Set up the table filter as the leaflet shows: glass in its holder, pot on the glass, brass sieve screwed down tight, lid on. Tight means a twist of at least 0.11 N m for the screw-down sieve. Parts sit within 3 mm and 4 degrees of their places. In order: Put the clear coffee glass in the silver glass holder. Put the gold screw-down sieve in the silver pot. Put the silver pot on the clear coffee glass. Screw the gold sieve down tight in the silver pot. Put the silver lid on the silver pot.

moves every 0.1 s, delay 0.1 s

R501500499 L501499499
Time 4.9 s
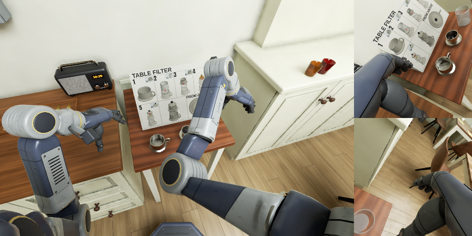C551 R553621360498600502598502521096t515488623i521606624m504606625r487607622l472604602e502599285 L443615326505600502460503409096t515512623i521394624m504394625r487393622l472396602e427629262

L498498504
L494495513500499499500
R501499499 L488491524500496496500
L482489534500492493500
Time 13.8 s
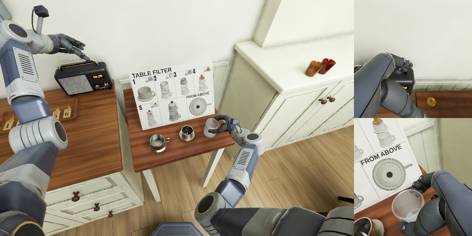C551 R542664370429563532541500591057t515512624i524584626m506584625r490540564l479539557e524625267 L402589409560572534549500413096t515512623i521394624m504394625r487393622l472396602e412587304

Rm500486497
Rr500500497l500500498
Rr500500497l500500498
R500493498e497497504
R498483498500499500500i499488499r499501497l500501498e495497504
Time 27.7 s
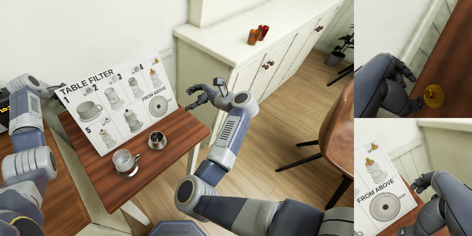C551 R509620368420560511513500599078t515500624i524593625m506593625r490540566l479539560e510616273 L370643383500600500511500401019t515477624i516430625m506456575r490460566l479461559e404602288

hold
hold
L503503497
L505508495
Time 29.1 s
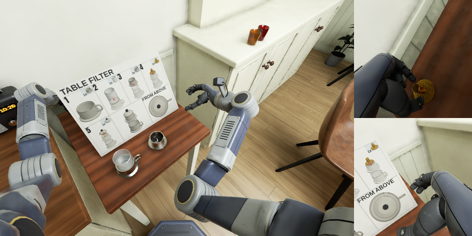C551 R509620368420560511513500599078t515500624i524593625m506593625r490540566l479539560e510616273 L372651380500600500511500401019t515477624i516430625m506456575r490460566l479461559e406607285

Lt500496500
Lt500497500i500504500
Lt500497500
Lt500497500i500504500
Lt499497500i500504500
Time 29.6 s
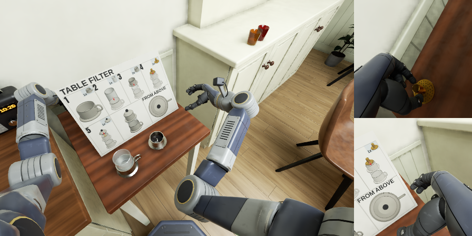C551 R509620368420560511513500599078t515500624i524593625m506593625r490540566l479539560e510616273 L372651380500600500511500401012t515472624i515434625m506456574r490460566l479461559e406607285

Lt499497500
Lt500497500i501504500
Lt500497500i500504500
Lt500501500
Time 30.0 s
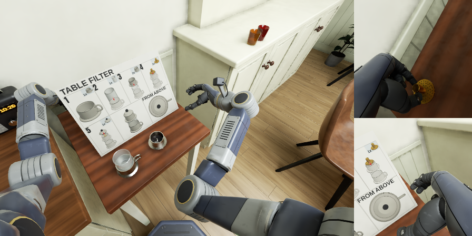C551 R509620368420560511513500599078t515500624i524593625m506593625r490540566l479539560e510616273 L371651380500600500511500401006t515468624i516438625m506456574r490460566l479461559e406607285

Lt500497499i500504499m500500499r500500499
Lt501491497i501508497m500500497r500500497l500499498
Lt502485496i502512496l501500497
Li502511496m500500497r500500497l501499497
Li502512496m500500497r500500497l501499498
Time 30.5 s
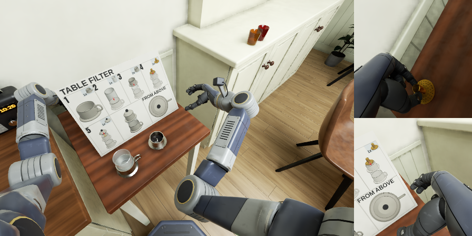C552 R509620368420560511513500599078t515500624i524593625m506593625r490540566l479539560e510616273 L372651380500600500511500401004t515468624i516440625m506456572r490460564l479461557e406607285

Lt501489497i502510497m500500497r500500497l501500498
Lt501494498i501506498m500500497r500500497l500500498
Lt500495499i500505499m500500497r500500497l500500498
L501498499m500500497r500499498l500499498
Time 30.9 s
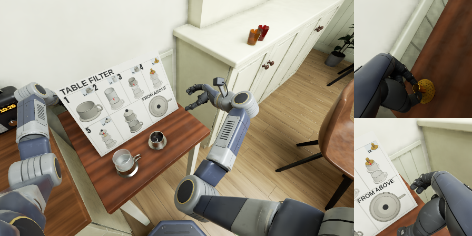C551 R509620368420560511513500599078t515500624i524593625m506593625r490540566l479539560e510616273 L372651380500600500511500401004t515467624i516440625m507456568r490460560l479460554e406607285

L500493499m500500497
L499487500i501505498l500499499
L497481504r500499499
L495476507
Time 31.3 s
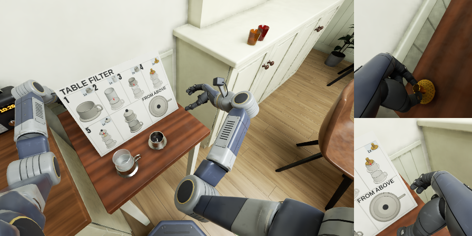C552 R509620368420560511513500599078t515500624i524593625m506593625r490540566l479539560e510616273 L371647381500600500511500401005t515468624i516440625m507456565r490459559l479459553e406606285

L495470506
L497464504
L502460499e491487504
L506456493
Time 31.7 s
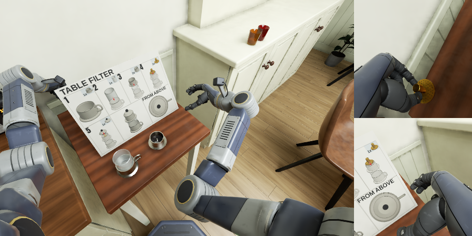C552 R509620368420560511513500599078t515500624i524593625m506593625r490540566l479539560e510616273 L369634384500600500511500401005t515467624i516439625m507456565r490459558l478459552e403599289

L507455490
L508456490t501493498i501507498r499499499
L506456491t501491498i501508498m500499499
L503455491t501490497i501509497m500499498l500499499
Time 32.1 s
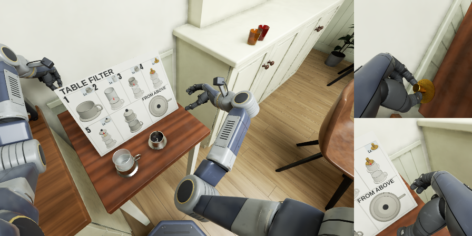C551 R509620368420560511513500599078t515500624i524593625m506593625r490540566l479539560e510616273 L372614380500600500511500401005t515467624i516440625m507456565r490458558l478459552e400596289

L502456488t501489497i501511497r500499499
L502458482t501494498i501507498
L503462477t501495498i501506498
L504467475m500500501
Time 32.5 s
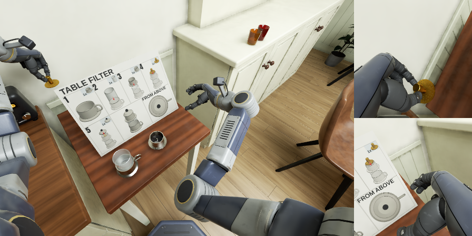C552 R509620368420560511513500599078t515500624i524593625m506593625r490540566l479539560e510616273 L372596374500600500511500401005t515467624i516440625m507455563r490457557l478458552e397590290

L504475474t501492498i501507498
L503481477t501491498i501508498m499500500
L503490486t501489497i502510497m500500499
Lt500492497i501509497
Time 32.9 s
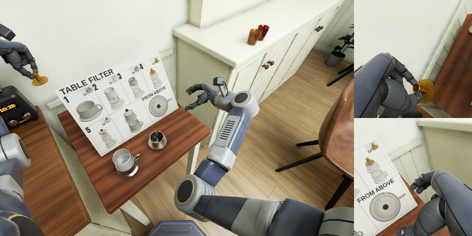C551 R509620368420560511513500599078t515500624i524593625m506593625r490540566l479539560e510616273 L373586364500600500511500401005t515467624i516440625m506455564r490457557l478458551e394589289

L501499499t500493498i501507498r500499499l500500499
L501499499t500495499i500505499l500501500
Lm500500501r500500501 B499500501
Lm500500502l501501501 B492500509
